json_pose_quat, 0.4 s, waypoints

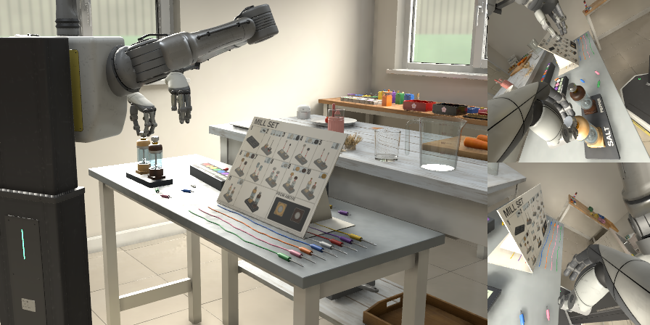R 366 -181 262, 1 0 -100, -79 -62 0, 38, tips 14 23 134, 25 78 135, 7 78 135, -11 43 71. L 530 85 172, 1 1 -100, 15 99 1, 20, tips 16 -32 134, 25 -68 135, 7 -69 135, -11 -46 61. Base. Camera -1281 -1116 529, 89 39 -22, 40 -92 0
{"right": {"position": [0.366, -0.181, 0.262], "rotation": [0.000, -0.899, 0.437, -0.003], "gripper": 0.038, "thumb": [0.014, 0.023, 0.134], "index": [0.025, 0.078, 0.135], "middle": [0.007, 0.078, 0.135], "ring": [-0.011, 0.043, 0.071]}, "left": {"position": [0.530, 0.085, 0.172], "rotation": [0.005, 0.076, 0.997, 0.007], "gripper": 0.020, "thumb": [0.016, -0.032, 0.134], "index": [0.025, -0.068, 0.135], "middle": [0.007, -0.069, 0.135], "ring": [-0.011, -0.046, 0.061]}, "base": [0.000, 0.000, 0.000]}

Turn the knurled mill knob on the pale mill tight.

{"right": {"position": [0.367, -0.181, 0.262], "rotation": [0.001, -0.899, 0.437, -0.002], "ring": [-0.011, 0.044, 0.071]}, "left": {"position": [0.530, 0.083, 0.172], "rotation": [0.001, 0.462, 0.887, -0.001], "gripper": 0.005, "thumb": [0.016, -0.046, 0.130], "index": [0.024, -0.062, 0.134], "middle": [0.007, -0.062, 0.132]}}
